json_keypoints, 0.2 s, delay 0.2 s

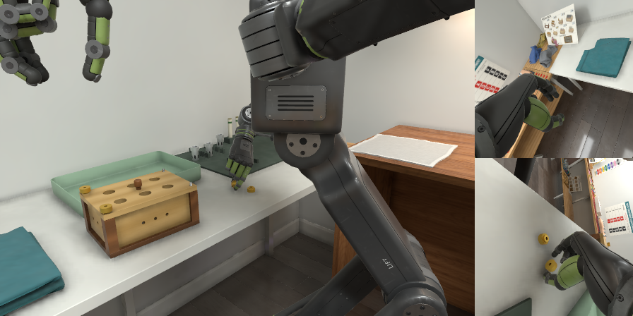R 217 -214 777, 38 15 -91, -37 93 0, 22, tips 15 22 124, 15 73 125, 7 44 74, -10 40 66, -21 39 60. L 206 481 1176, 1 0 -100, -94 -33 -1, 34, tips 15 -22 124, 23 -71 125, 7 -71 125, -10 -41 66, -21 -39 60. Base. Camera -26 768 1192, 22 -92 -31, -97 -22 -3
{"right": {"points": [171.5, -232.9, 886.5, 224.8, -233.7, 777.0, 209.3, -195.1, 777.1], "thumb": [15.3, 21.5, 124.2], "index": [15.1, 72.5, 125.3], "middle": [6.5, 43.9, 73.7], "ring": [-9.8, 40.2, 66.1], "little": [-21.2, 39.1, 59.6]}, "left": {"points": [204.9, 480.5, 1296.4, 180.8, 471.7, 1176.2, 231.4, 489.6, 1176.7], "thumb": [15.0, -22.4, 124.2], "index": [23.4, -70.9, 125.4], "middle": [6.6, -71.3, 125.4], "ring": [-9.9, -40.7, 65.6], "little": [-21.5, -38.8, 59.5]}, "base": [0.0, 0.0, 0.000]}

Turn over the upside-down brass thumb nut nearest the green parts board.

{"right": {"points": [143.1, -243.0, 867.1, 223.1, -232.5, 775.9, 207.5, -194.2, 776.0], "thumb": [15.4, 21.0, 124.3], "index": [15.0, 72.2, 125.3], "middle": [6.5, 43.3, 73.0], "ring": [-9.9, 40.4, 66.0], "little": [-21.0, 39.1, 59.7]}, "left": {"points": [205.0, 480.5, 1296.4, 180.9, 471.7, 1176.2, 231.5, 489.6, 1176.7], "thumb": [14.9, -22.1, 124.2], "ring": [-10.0, -40.7, 65.2], "little": [-21.5, -38.9, 59.6]}, "base": [0.0, -0.1, 0.000]}
